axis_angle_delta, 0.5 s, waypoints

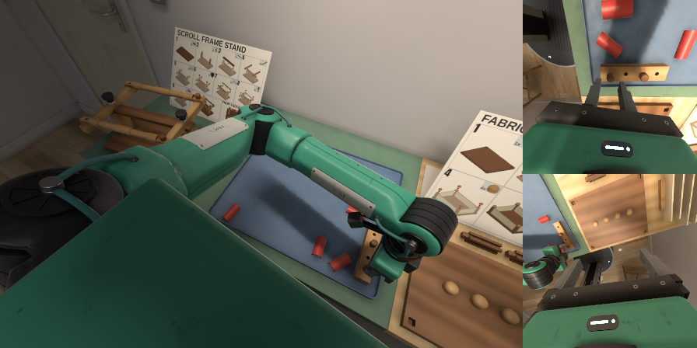R 462 -321 387, 0 0 -100, 0 -100 0, 110. L 398 -68 88, 0 1 -100, 100 -4 0, 32. Base. Head 37 53. Camera 115 42 649, 48 36 -80, 60 -80 0

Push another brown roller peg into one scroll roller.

right position: 0.0 0.0 0.0; rotation: -0.80 -0.60 -0.05 0.1
left position: 0.1 0.3 -3.5
base: 0.0 0.0 0.0
head: -0.1 0.0
